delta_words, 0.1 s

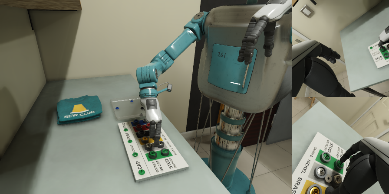R 30 377 504, 1 100 -4, 8 -4 -100, 42, tips 16 9 118, 16 87 122, 6 44 75. L 272 80 435, 0 100 0, 83 0 56, 96, tips 15 12 123, 21 -106 124, 4 -106 125. Base. Camera 429, 0 41 91, 100 0 0

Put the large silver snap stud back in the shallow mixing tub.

R left 1 tipaway 1 ccw 2 close 14t501510488i501489485m500500500 B500500500
